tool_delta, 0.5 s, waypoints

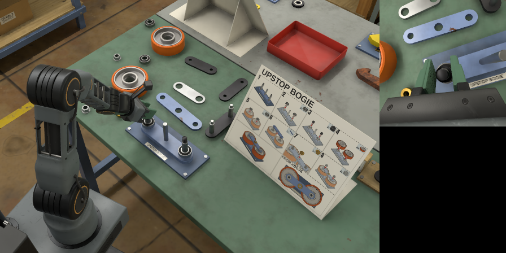R -145 1124 985, 57 70 42, 59 0 -81, 28. Base. Camera 1229, 0 78 63, 100 0 0

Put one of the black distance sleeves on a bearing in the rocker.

R491501508500499500488
